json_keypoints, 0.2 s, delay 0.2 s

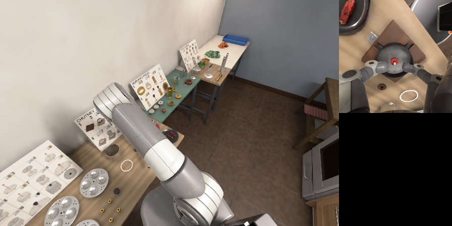R 495 19 47, -6 2 -100, -94 33 7, 30, tips 0 -28 158, 30 124 157, 0 25 160, -30 124 157. Base. Camera 11 122 975, 61 -30 -74, -44 -90 0
{"arm": {"points": [502.0, 16.9, 166.5, 518.2, 11.1, 45.1, 470.9, 27.6, 48.4], "thumb": [0.0, -28.0, 157.8], "index": [30.3, 123.8, 157.4], "middle": [0.0, 25.5, 160.4], "ring": [-30.3, 124.3, 157.3]}, "base": [0.0, 0.0, 0.000]}

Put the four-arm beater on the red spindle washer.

{"arm": {"points": [502.9, 16.6, 192.4, 521.9, 9.7, 70.8, 469.1, 28.2, 74.5], "thumb": [0.0, -31.0, 157.9], "index": [30.3, 123.6, 157.6], "middle": [0.0, 28.5, 160.4], "ring": [-30.3, 124.2, 157.5]}, "base": [0.2, 0.0, 0.000]}
